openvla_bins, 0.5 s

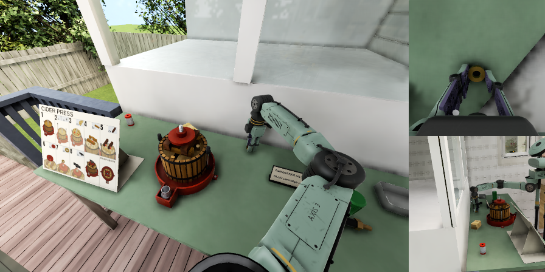R 244 50 787, 0 77 64, -15 -64 76, 33. Base. Head 22 40. Camera 1354, 0 -77 -64

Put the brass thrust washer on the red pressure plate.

81 100 82 128 128 128 51 128 128 128 128 128
